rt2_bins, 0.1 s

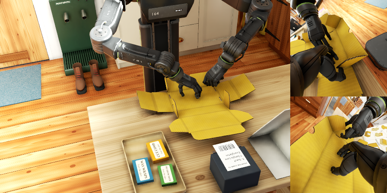R 521 -11 14, 0 1 -100, 21 98 1, 44, tips 13 14 103, 17 70 105, 4 71 105, -11 73 102, -24 75 91. L 501 108 35, -22 20 -95, -15 96 24, 16, tips 14 -19 91, 14 -58 91, 5 -36 62, -8 -34 54, -18 -33 48. Base. Camera 1597 -351 896, -78 11 -62, 19 98 -7

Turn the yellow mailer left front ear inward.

0 128 128 128 128 128 128 96 128 128 128 128 128 128 128 128 128 128 128 128 128 128 128 127 128 130 128 128 128 206 128 128 128 128 128 128 128 128 128 128 128 129 128 128 129 128 128 128
